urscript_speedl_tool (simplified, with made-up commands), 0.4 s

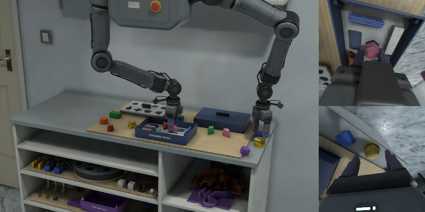R 487 859 1995, -1 100 0, 38 0 -92, 74. L 73 872 2079, 1 100 0, -38 0 -92, 40. Base. Camera 928, 0 34 94, 100 -1 0

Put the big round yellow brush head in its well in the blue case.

right: speedl(in_tool([0.004, 0.003, 0.005, 0.00, 0.00, -0.01]), a=5)
right: rq_move(55)
left: speedl(in_tool([0.001, -0.001, 0.000, 0.00, 0.00, 0.00]), a=5)
left: rq_move(172)
set_base([0.000, 0.000, 0.000])
